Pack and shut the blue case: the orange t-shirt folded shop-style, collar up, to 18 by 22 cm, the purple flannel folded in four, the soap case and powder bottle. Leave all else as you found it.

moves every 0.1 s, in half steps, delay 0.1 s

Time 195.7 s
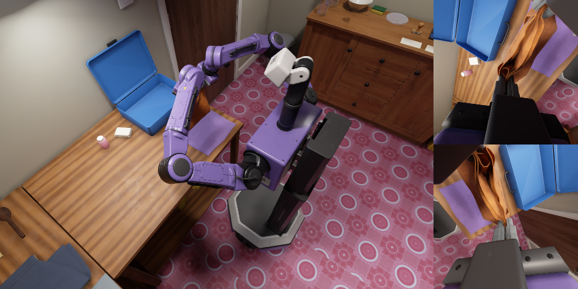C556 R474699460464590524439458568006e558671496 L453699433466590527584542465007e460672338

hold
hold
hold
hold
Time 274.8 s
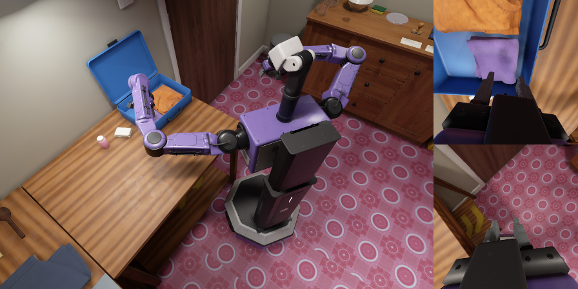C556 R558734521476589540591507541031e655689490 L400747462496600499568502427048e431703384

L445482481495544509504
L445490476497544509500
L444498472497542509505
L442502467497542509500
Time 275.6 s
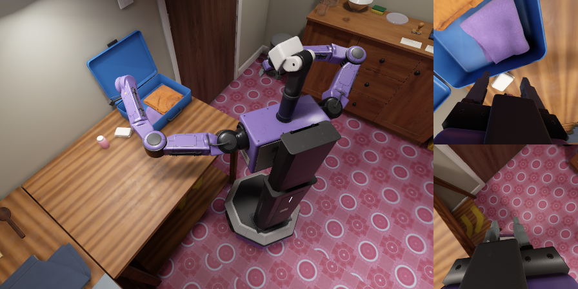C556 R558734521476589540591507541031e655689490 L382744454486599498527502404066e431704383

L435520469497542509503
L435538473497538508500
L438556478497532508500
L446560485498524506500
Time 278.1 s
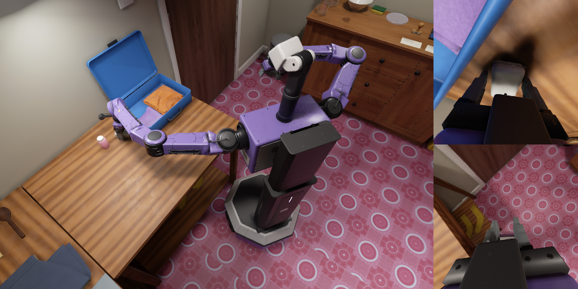C556 R558734521476589540591507541031e655689490 L361770448479598502491500400074e430707387

L500500500500500500494
hold
L500500500500500500494
hold
L501500498500500500494
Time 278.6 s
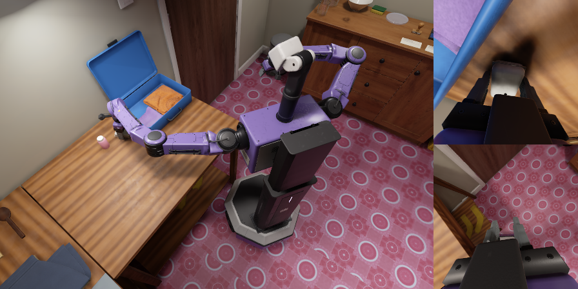C556 R558734521476589540591507541031e655689490 L361771448479598502491500400064e430707387

hold
L501500498500500500494
L500500500
L500498500500500500494
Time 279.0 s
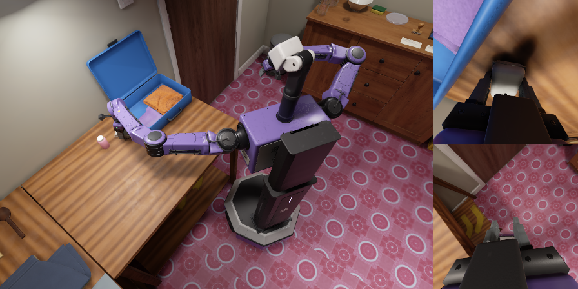C556 R558734521476589540591507541031e655689490 L361771448479598502491500400058e430707387

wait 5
L502498501
hold
hold
hold
L500486500
L500472500
L502450501
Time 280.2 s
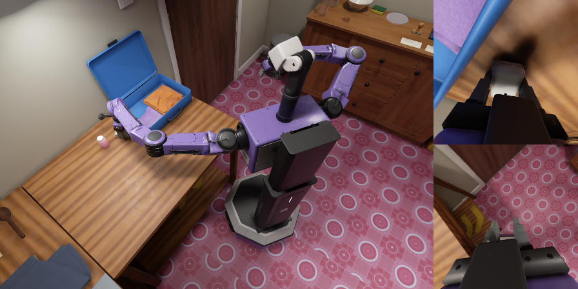C556 R558734521476589540591507541031e655689490 L361770448479598502491500400058e430707387

L503432499500502500500
L504420501500506500500
L503416503500510500500
L506416508500516500500
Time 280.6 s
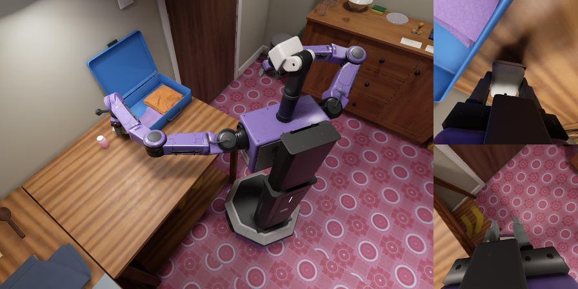C556 R558734521476589540591507541031e655689490 L361760448479598503490500401058e430706386

L509418516498520499500
L513426530498526499500
L516438544498530499500e503484527
L517456559500532500500
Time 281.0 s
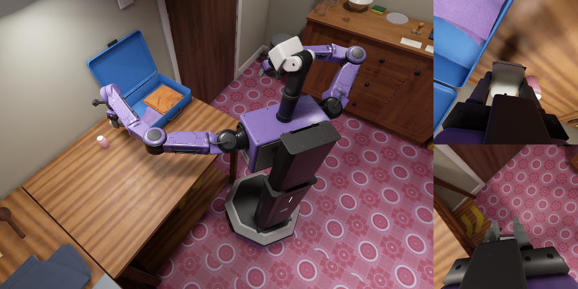C556 R558734521476589540591507541031e655689490 L362747451480598504478500402058e430703387

L517470572500530500500
L515480579500528500500
L515486584500528500500
L518494582500528500500
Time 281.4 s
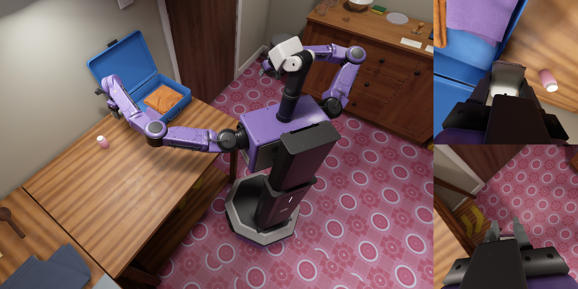C556 R558734521476589540591507541031e655689490 L365742462481598507463500407058e431700394

L520500583502526501500
L523512580502524501500
L524522576502524501500
L521538567502522501500
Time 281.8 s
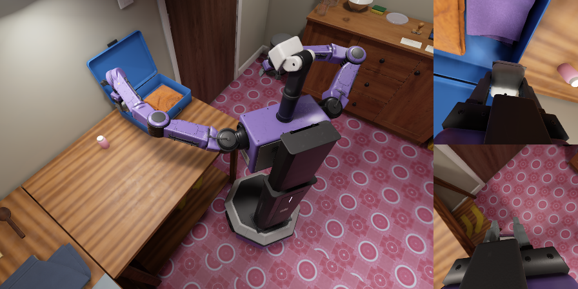C556 R558734521476589540591507541031e655689490 L368743474482598510450500413058e432698405

L518552553500520500500
L511566536500514500500
L507574522500510500500
L503578510
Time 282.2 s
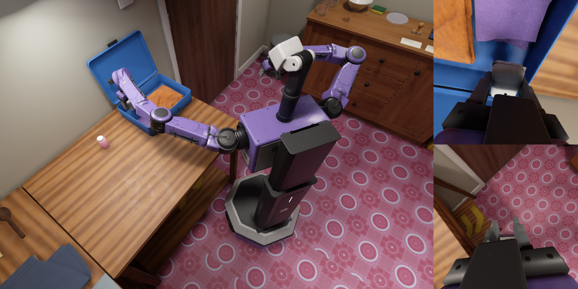C556 R558734521476589540591507541031e655689490 L371751483483598512441500419058e434700412

L501578504
L499570502
L499556502
L500534500
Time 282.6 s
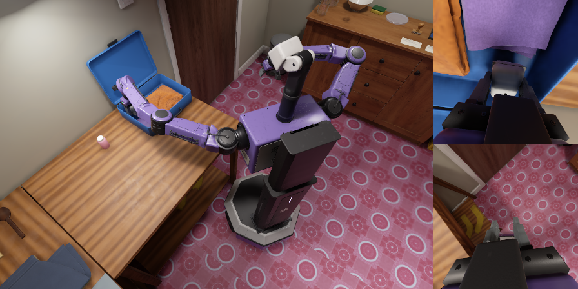C556 R558734521476589540591507541031e655689490 L371763484484598512440500420058e433704412

hold
hold
hold
L500500500
hold
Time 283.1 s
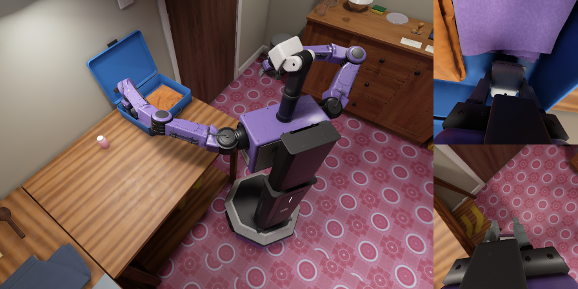C556 R558734521476589540591507541031e655689490 L371767484484598512440500420058e433705413

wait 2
L500502500
L497506501
L497508501499502502500
L497510501
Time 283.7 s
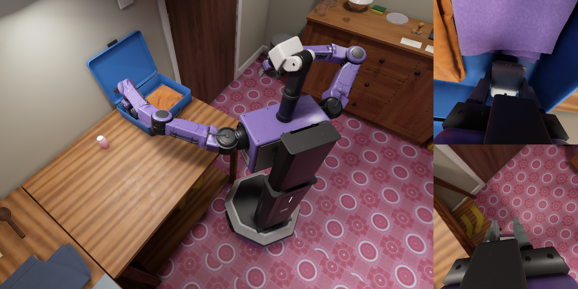C556 R558734521476589540591507541031e655689490 L370767484484598512440500420058e433705413

L497510501
L500510500502500501500
L500510500
L500510500
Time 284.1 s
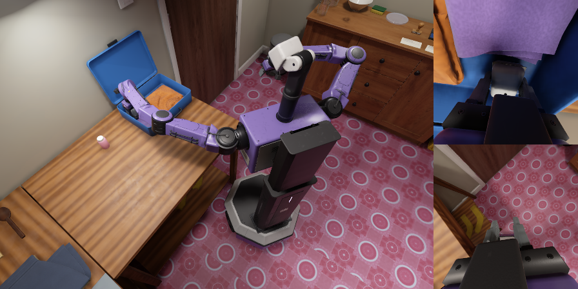C556 R558734521476589540591507541031e655689490 L370769484483598512440500420058e433706414

L500510500
L500498500
hold
hold
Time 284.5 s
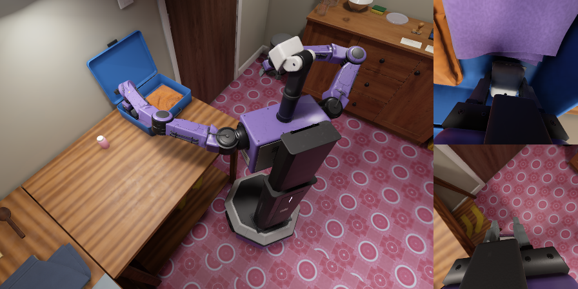C556 R558734521476589540591507541031e655689490 L370770484483598513440500420058e433706413

hold
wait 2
L500500500500500500511
hold
L500498500498500499500
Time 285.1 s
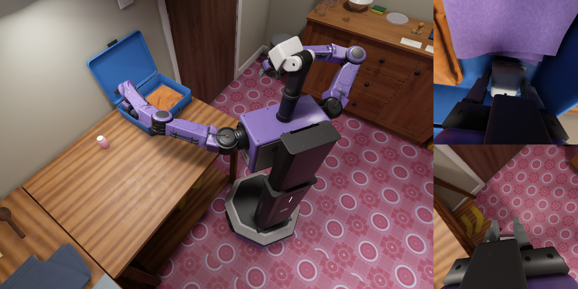C556 R558734521476589540591507541031e655689490 L370769484483598513440500420069e433706413

L502482501
L503464499
L505436498500498500500
L506414494500496500500
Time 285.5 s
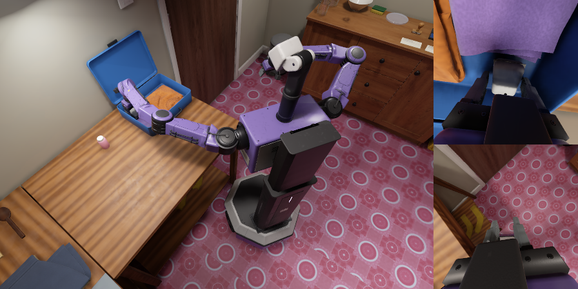C556 R558734521476589540591507541031e655689490 L370766484483598512440500420069e434705414

L508398490501492503500
L508394484501490503500
L502406465501484503500
L495422443501480504500
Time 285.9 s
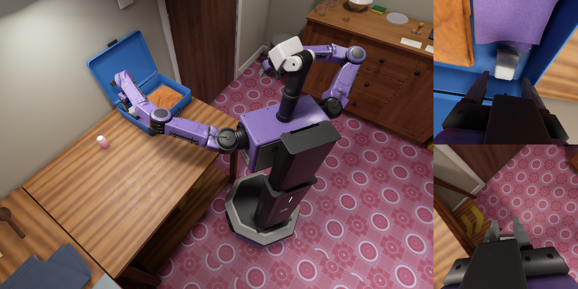C556 R558734521476589540591507541031e655689490 L371751482482598512443500418069e433700410

L485444421501480504500
L475462407502480505500
L465478399503482503500
L460488397501482503500
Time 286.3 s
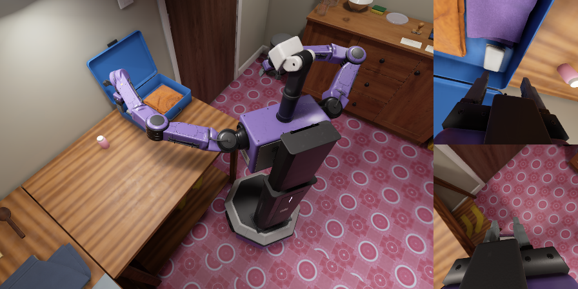C556 R558734521476589540591507541031e655689490 L369742471478597511452499412069e432697400

L457494398501482503500
L457498398501480504500
L455502397501480504500
L453504397501480504500
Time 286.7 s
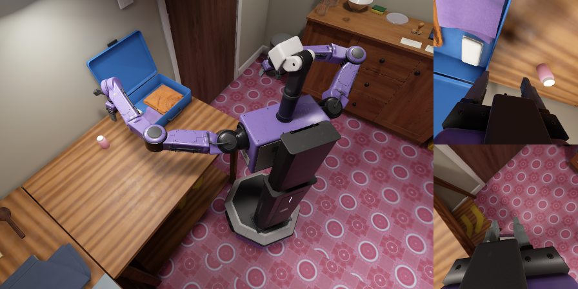C556 R558734521476589540591507541031e655689490 L362741455475596510461499408069e431700388

L448506399502480505500
L446508401502480505500
L444516406501484504500
L441524414501486503500
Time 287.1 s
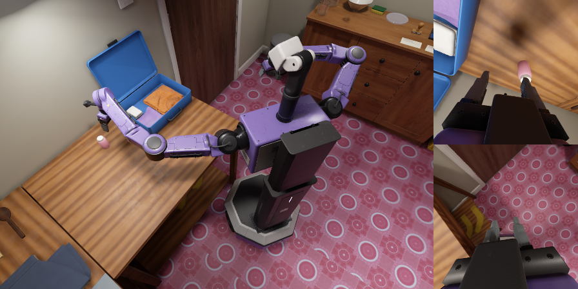C556 R558734521476589540591507541031e655689490 L354742439472596508471500404069e431705380

L446530430499490502500
L456530449
L471520469499496502500
hold
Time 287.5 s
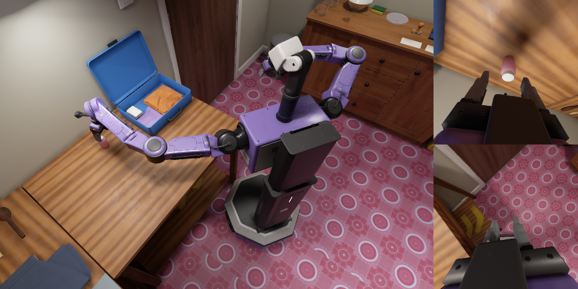C556 R558734521476589540591507541031e655689490 L346746428471595507476500403069e431707378

hold
hold
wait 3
L500502500
hold
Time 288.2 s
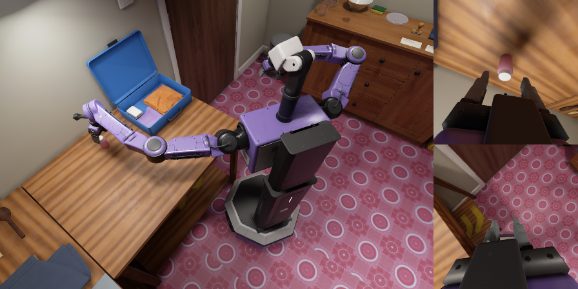C556 R558734521476589540591507541031e655689490 L344747427470595507477500403069e431707379

hold
hold
hold
L500506500
L496516501
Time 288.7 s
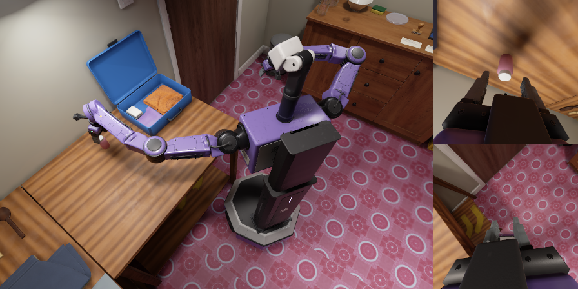C556 R558734521476589540591507541031e655689490 L344748427470595507477500403069e431707379

L491528501
L488538504
L485544505
L485548505
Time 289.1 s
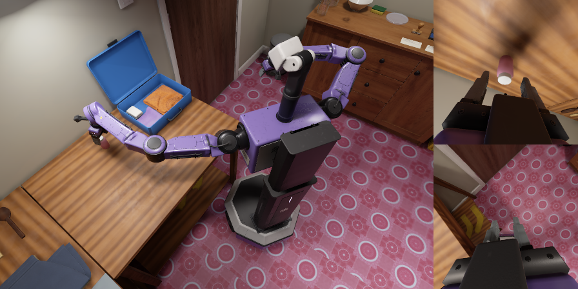C556 R558734521476589540591507541031e655689490 L343752428470595507477500403069e431707380

L483550505
L485548505
L487542502
L490532503
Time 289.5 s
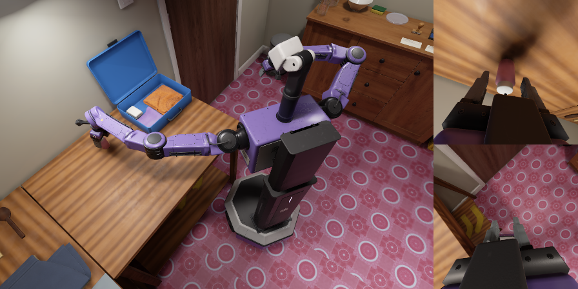C556 R558734521476589540591507541031e655689490 L340760428470595507477500403069e430706383

L494520500
hold
hold
hold
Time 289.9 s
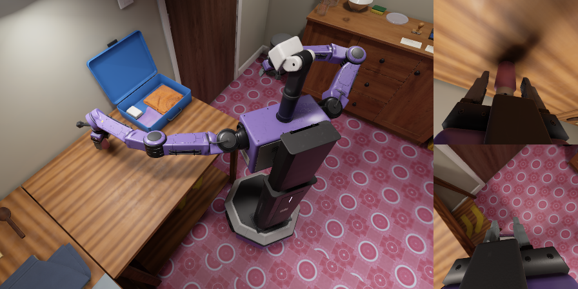C556 R558734521476589540591507541031e655689490 L339763428470595507477500403069e430707385

hold
L500500500500500500494
hold
L500498500500500500494
hold
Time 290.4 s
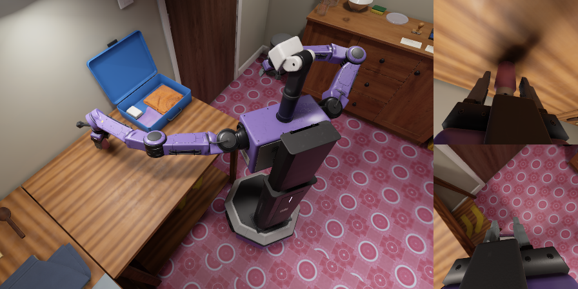C556 R558734521476589540591507541031e655689490 L339763428470595507477500403057e430707386

L500498500500500500494
hold
L500500500500500500494
hold
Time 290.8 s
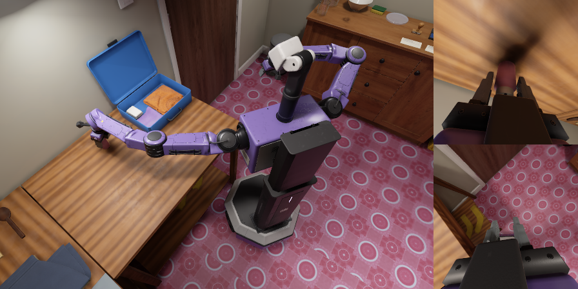C556 R558734521476589540591507541031e655689490 L339763428470595507477500403045e430707386

L500500500500500500494
hold
L502500501500500500494
hold
L500500500500500500494
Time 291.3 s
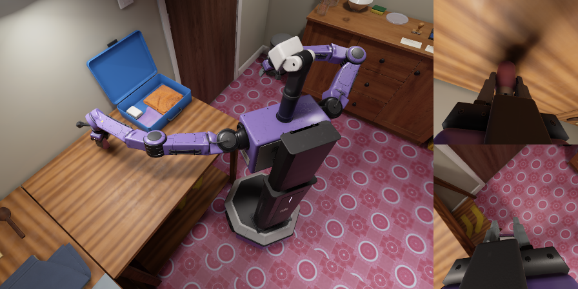C556 R558734521476589540591507541031e655689490 L339763428470595507477500403041e430707386

L500500500
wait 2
L502486501
L502470501
L505446504
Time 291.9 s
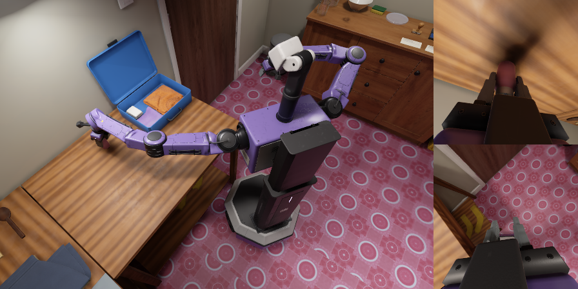C556 R558734521476589540591507541031e655689490 L339762428470595507477500403041e430706386

L510428508502502501500e501494490
L517420517501506503500
L527420526500508500500
L535428540500510500500
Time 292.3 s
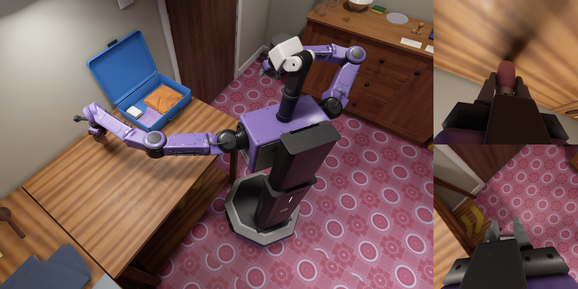C556 R558734521476589540591507541031e655689490 L341752430470595508475500403041e430705384

L540436550500510500500
L545448560500512500500
L545458566500512500500
L544466573500514500500
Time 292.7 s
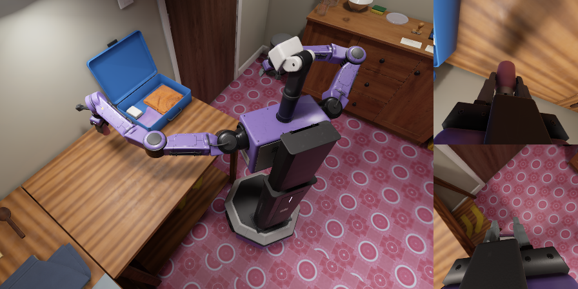C556 R558734521476589540591507541031e655689490 L347742438470595510470500405041e431704383

L541472578500514500500
L539476582500514500500
L539480582500512500500
L539482583500512500500
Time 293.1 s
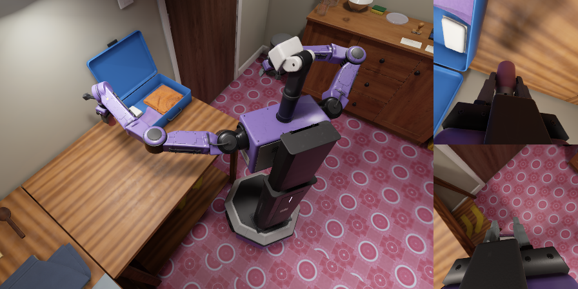C556 R558734521476589540591507541031e655689490 L354738450471595512463500407041e431701387

L539486583500512500500
L539490583500512500500
L539494583500512500500
L540498584500514500500e505490546
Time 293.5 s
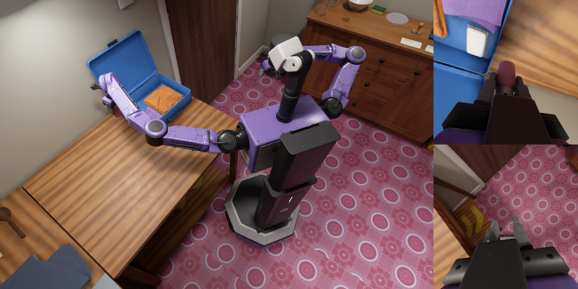C556 R558734521476589540591507541031e655689490 L360736463471595513457500410041e431697393

L541502582500514500500e504494548
L543504583501514498500
L543508583501514498500
L543510583500516500500
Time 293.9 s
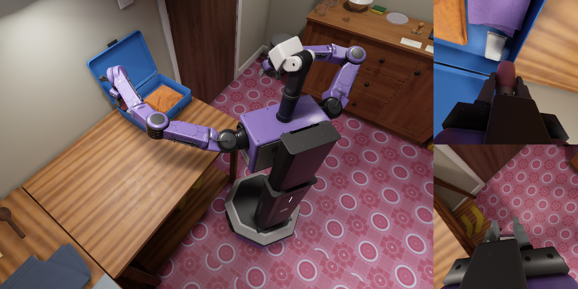C556 R558734521476589540591507541031e655689490 L366736476473595515451500413041e432696401

L542514580502516501500
L541524578502514501500
L538534573502512501500
L531552562500510500500
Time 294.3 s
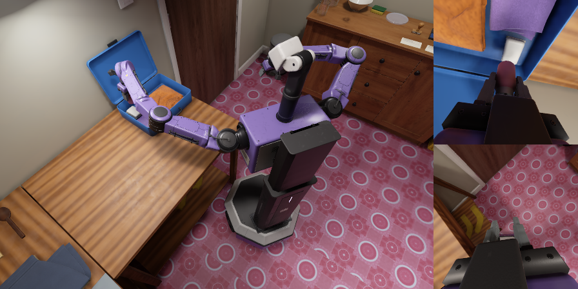C556 R558734521476589540591507541031e655689490 L373739488474595518444500417041e434695409

L525566549500508500500
L517578531500506500500
L509582518
L504574508
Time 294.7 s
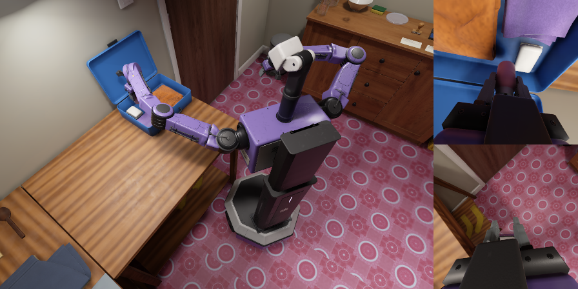C556 R558734521476589540591507541031e655689490 L377749496475595518440500420041e435697414

L501560503
L500538500
L500518500
L500506500
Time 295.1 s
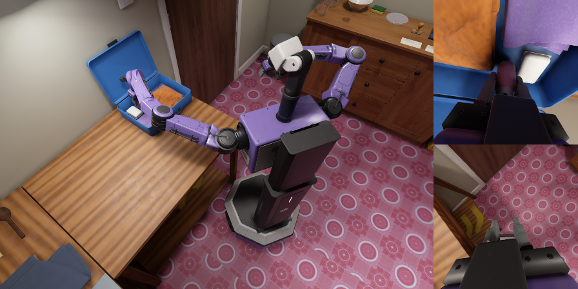C556 R558734521476589540591507541031e655689490 L377758496475595519440500420041e435700415

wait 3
L500500500
L500504500
L500508500
L500510500
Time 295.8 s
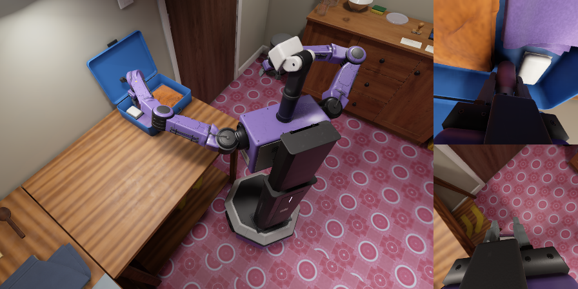C556 R558734521476589540591507541031e655689490 L377759497475595519440500420041e435700415

L500510500
L500510500
L500512500
L500512500
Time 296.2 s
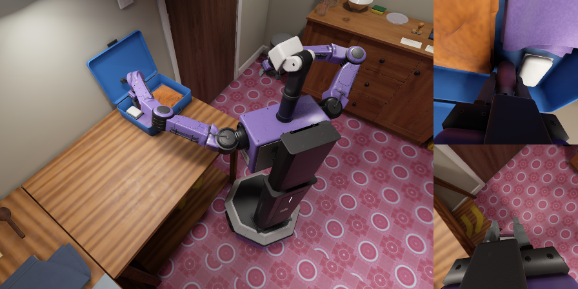C556 R558734521476589540591507541031e655689490 L377761497475595519440500420041e435701415

L500512500
L500512500
L500500500
hold
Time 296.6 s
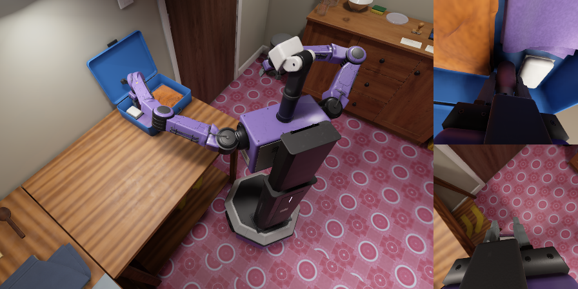C556 R558734520476588540591507541031e655689490 L377762497475595519440500420041e435701416

hold
hold
hold
hold
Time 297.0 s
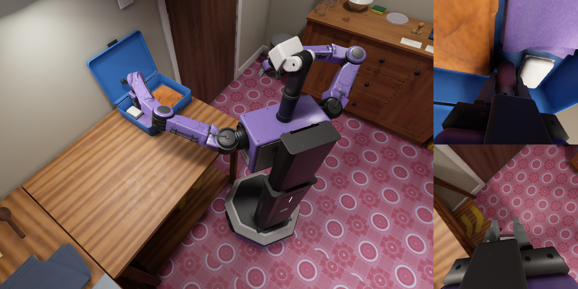C556 R558734521476589540591507541031e655689490 L377762497475595519440500420041e435701416

L501500498501500498515
L501498498
L501488498
L500478500
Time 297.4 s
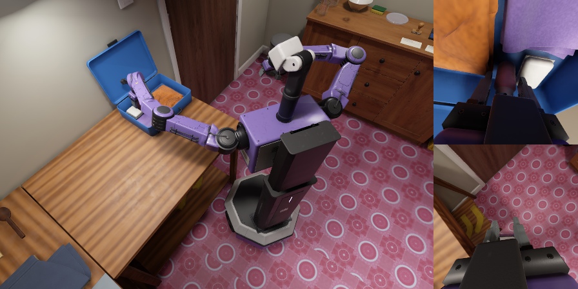C556 R558734521476589540591507541031e655689490 L377762496475595519440500420056e435701415

L500478500
hold
hold
hold
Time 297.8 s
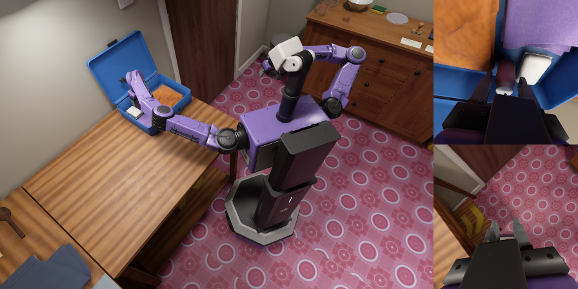C556 R558734521476589540591507541031e655689490 L377759496476595519440501420056e435700415

hold
R500498500 L500496500
R500490500e500490500 L500490500e499492502
R500480500e500480500 L500480500e499480502
R500466500e500466500 L502468501e499468502
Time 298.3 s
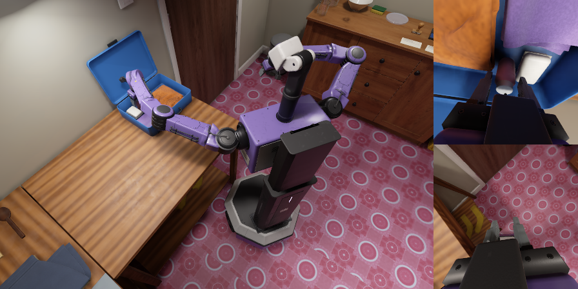C556 R558733521476589540591507541031e655689490 L377758497476595519440501420056e435700415

R501454498e500456500 L502454501e500456500
R501442498e500446500 L502442501e500446500
R500432500e501438498 L500430500e502438501
R500434500e501438498 L500432500e502440501
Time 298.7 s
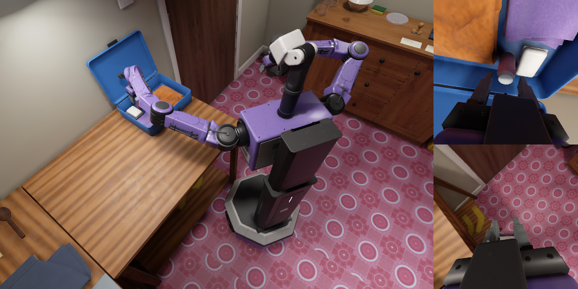C556 R558726521476589540591507541031e655683490 L377751497476595519440500420056e435694415

R500438500e501442498 L500438500e502442501
R500446500e500446500 L501446498e500448500
R500448500e500448500 L500450500e500448500
R500450500e500448500 L500450500e500448500
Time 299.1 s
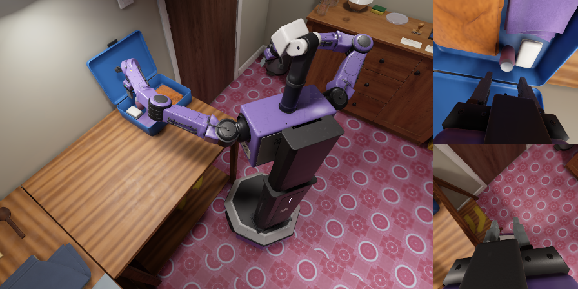C556 R558716521476589540591507541031e655674490 L377741497476595519440501420056e435685415

R500450500e500450500 L500450500e499448502
R500450500e500450500 L500448500e500450500
R502450501e500450500 L500448500e500450500
R502448501e500448500 L500448500e500450500
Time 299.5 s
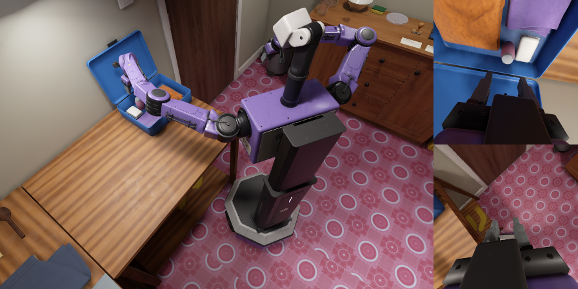C556 R558708521476589540591507541031e655666490 L377733497476595519440501420056e435677415

R502448501e502448501 L501448498e500448500
R500448500e500448500 L501448498e500448500
R500452500e499452502 L500452500e500450500
R500448500e499448502 L500448500e499448502
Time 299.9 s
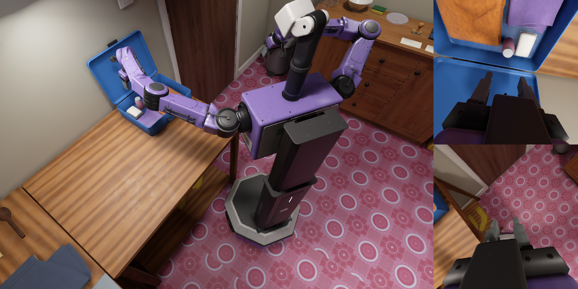C556 R558700521476589540591507541031e655658490 L377725496476595519440501420056e435669415

R500444500e500444500 L500444500e499444502
R500444500e500444500 L500444500e500444500
R501444498e500444500 L500444500e500446500
R501444498e500444500 L500444500e500444500
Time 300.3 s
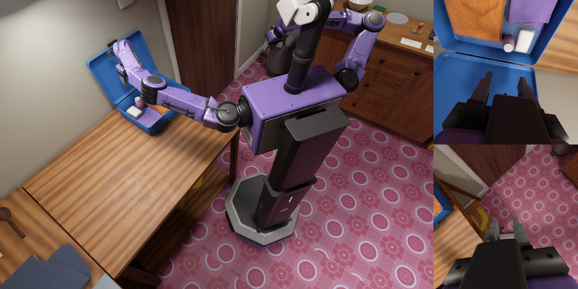C556 R558692521476589540591507541031e655649490 L377717497476595519440501420056e435660415

R500442500e500442500 L500442500e500442500
R500442500e500442500 L500442500e500442500
R500442500e500442500 L502442501e500442500
R500446500e500444500 L502446501e500444500
